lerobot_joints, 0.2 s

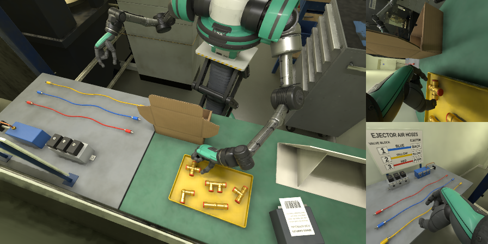R joints -17 41 40 127 53 -74 52, 419 -421 198, 37 44 -82, 77 -64 0, 25, tips 15 19 125, 15 74 126, 6 43 74, -10 41 66, -21 39 59. L joints 43 33 -30 69 90 -77 -119, 571 186 52, 50 -25 -83, 44 90 -1, 36, tips 15 -12 124, 15 -82 125, 6 -44 74, -10 -40 66, -22 -39 60. Torso joints 344. Base. Camera 817 303 783, -44 -33 -84, -55 83 -3
{"right_j1.pos": -16.6, "right_j2.pos": 41.4, "right_j3.pos": 40.0, "right_j4.pos": 126.9, "right_j5.pos": 52.7, "right_j6.pos": -74.5, "right_j7.pos": 52.4, "right_grip.pos": 26, "right_thumb_x.pos": 15.0, "right_thumb_y.pos": 19.2, "right_thumb_z.pos": 124.6, "right_index_x.pos": 15.0, "right_index_y.pos": 74.4, "right_index_z.pos": 125.8, "right_middle_x.pos": 6.2, "right_middle_y.pos": 43.4, "right_middle_z.pos": 74.2, "right_ring_x.pos": -9.6, "right_ring_y.pos": 40.6, "right_ring_z.pos": 65.7, "right_little_x.pos": -21.1, "right_little_y.pos": 39.3, "right_little_z.pos": 59.4, "left_j1.pos": 42.6, "left_j2.pos": 33.2, "left_j3.pos": -30.4, "left_j4.pos": 68.9, "left_j5.pos": 89.5, "left_j6.pos": -77.4, "left_j7.pos": -119.2, "left_grip.pos": 38, "left_thumb_x.pos": 15.2, "left_thumb_y.pos": -11.5, "left_thumb_z.pos": 124.5, "left_index_x.pos": 15.3, "left_index_y.pos": -81.8, "left_index_z.pos": 125.4, "left_middle_x.pos": 6.3, "left_middle_y.pos": -43.6, "left_middle_z.pos": 74.4, "left_ring_x.pos": -9.6, "left_ring_y.pos": -40.2, "left_ring_z.pos": 66.4, "left_little_x.pos": -21.5, "left_little_y.pos": -39.3, "left_little_z.pos": 59.7, "t1.pos": 343.6, "forward.pos": 0.0, "left.pos": 0.0, "turn_left.pos": 0.0}

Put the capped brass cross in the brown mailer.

{"right_j1.pos": -16.6, "right_j2.pos": 41.4, "right_j3.pos": 39.9, "right_j4.pos": 126.9, "right_j5.pos": 52.6, "right_j6.pos": -74.4, "right_j7.pos": 52.3, "right_grip.pos": 25, "right_thumb_x.pos": 15.0, "right_thumb_y.pos": 19.3, "right_thumb_z.pos": 124.6, "right_index_x.pos": 14.9, "right_index_y.pos": 74.1, "right_index_z.pos": 125.8, "right_middle_x.pos": 6.1, "right_middle_y.pos": 43.9, "right_middle_z.pos": 73.7, "right_ring_x.pos": -9.6, "right_ring_y.pos": 40.6, "right_ring_z.pos": 65.1, "right_little_x.pos": -21.7, "right_little_y.pos": 40.1, "right_little_z.pos": 58.8, "left_j1.pos": 42.8, "left_j2.pos": 32.5, "left_j3.pos": -30.7, "left_j4.pos": 68.1, "left_j5.pos": 89.1, "left_j6.pos": -76.8, "left_j7.pos": -119.3, "left_grip.pos": 38, "left_thumb_x.pos": 15.3, "left_thumb_y.pos": -11.0, "left_thumb_z.pos": 124.6, "left_index_x.pos": 15.1, "left_index_y.pos": -81.2, "left_index_z.pos": 125.6, "left_middle_x.pos": 6.0, "left_middle_y.pos": -43.6, "left_middle_z.pos": 75.0, "left_ring_x.pos": -9.7, "left_ring_y.pos": -39.6, "left_ring_z.pos": 65.9, "left_little_x.pos": -21.4, "left_little_y.pos": -39.4, "left_little_z.pos": 59.7, "t1.pos": 343.7, "forward.pos": 0.0, "left.pos": -0.1, "turn_left.pos": 0.0}
